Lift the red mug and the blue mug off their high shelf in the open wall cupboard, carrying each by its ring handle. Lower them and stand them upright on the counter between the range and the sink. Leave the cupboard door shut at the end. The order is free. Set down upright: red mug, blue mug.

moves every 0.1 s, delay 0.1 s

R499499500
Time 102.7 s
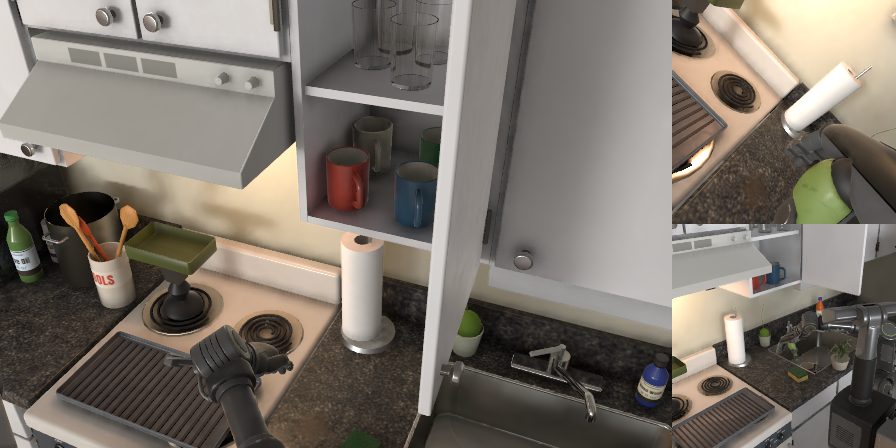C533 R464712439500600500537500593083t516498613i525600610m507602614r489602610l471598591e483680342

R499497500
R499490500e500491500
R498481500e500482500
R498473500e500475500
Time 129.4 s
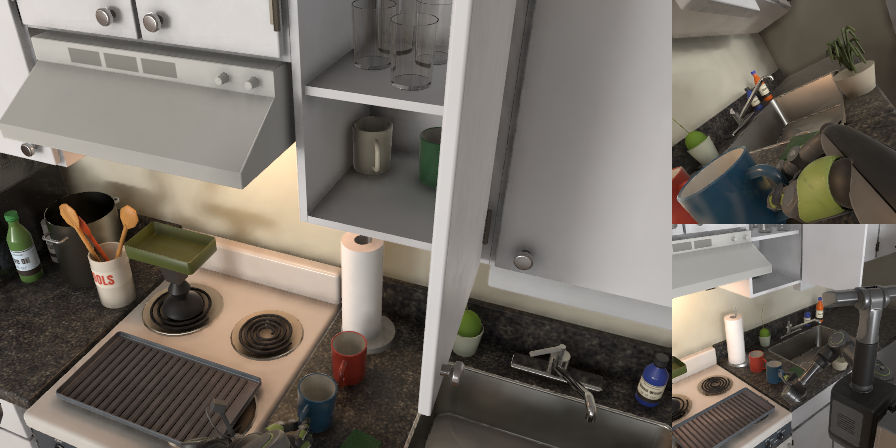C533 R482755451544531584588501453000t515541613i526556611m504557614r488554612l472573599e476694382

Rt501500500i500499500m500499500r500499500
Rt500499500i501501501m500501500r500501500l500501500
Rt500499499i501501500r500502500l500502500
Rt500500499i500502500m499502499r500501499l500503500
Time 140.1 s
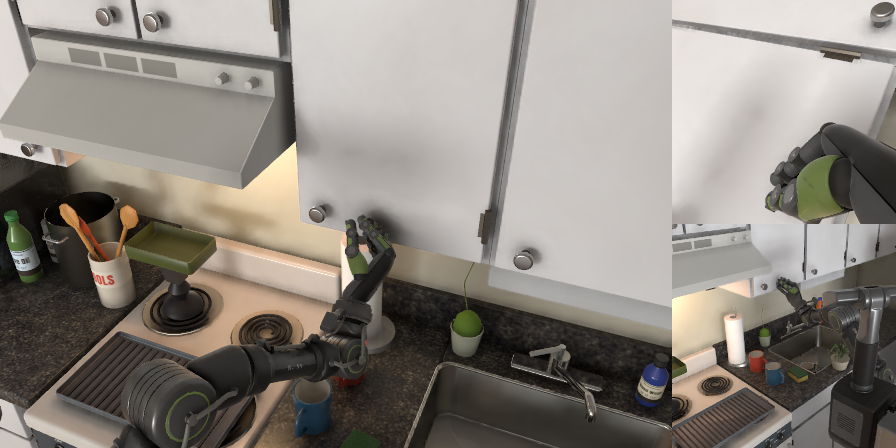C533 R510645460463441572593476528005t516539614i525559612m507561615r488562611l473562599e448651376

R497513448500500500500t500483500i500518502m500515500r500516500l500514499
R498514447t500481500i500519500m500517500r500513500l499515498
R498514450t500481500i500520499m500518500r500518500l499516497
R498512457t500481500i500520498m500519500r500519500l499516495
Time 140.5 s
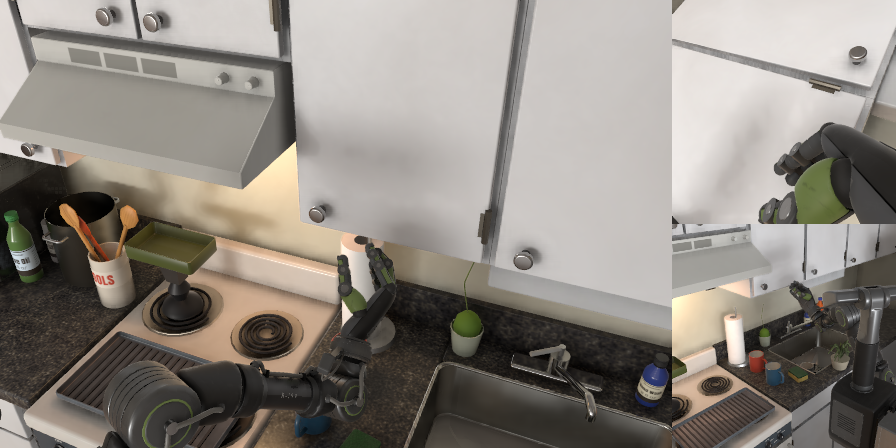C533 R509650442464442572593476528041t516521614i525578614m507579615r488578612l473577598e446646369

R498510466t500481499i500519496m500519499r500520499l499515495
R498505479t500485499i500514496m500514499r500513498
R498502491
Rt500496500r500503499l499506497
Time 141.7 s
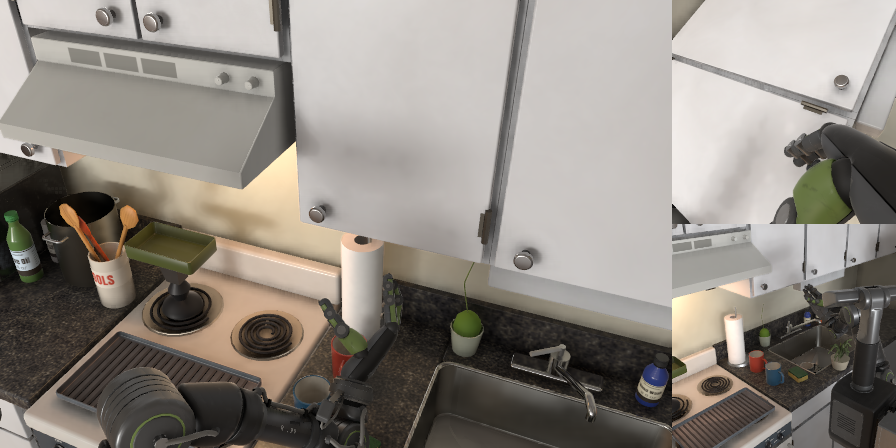C533 R509654430463441572593476528083t516498613i525599610m507602614r488602610l471595592e446644366

hold
hold
hold
hold
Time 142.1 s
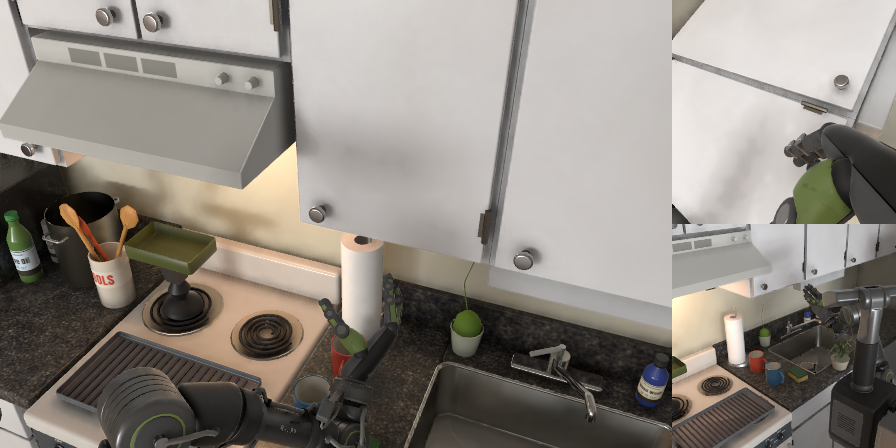C533 R509654430463441572593476528083t516498613i525599610m507602614r488602610l471595592e446644366

done
